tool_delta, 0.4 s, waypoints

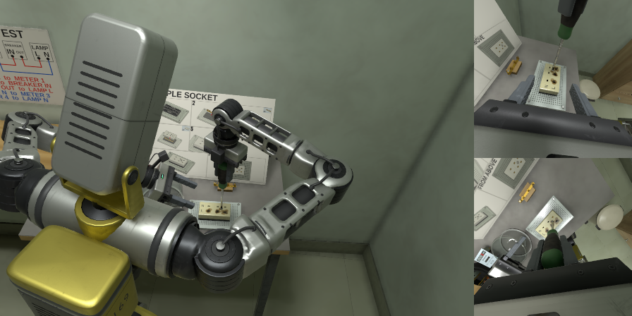R 21 728 716, 1 100 -1, 82 -1 -57, 29. L -71 826 718, 88 47 -1, -1 0 -100, 70. Base. Camera 925, 6 68 73, 100 -8 0

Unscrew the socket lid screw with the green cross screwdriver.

R501501502499501387471 L500500501500500500500 B500500500
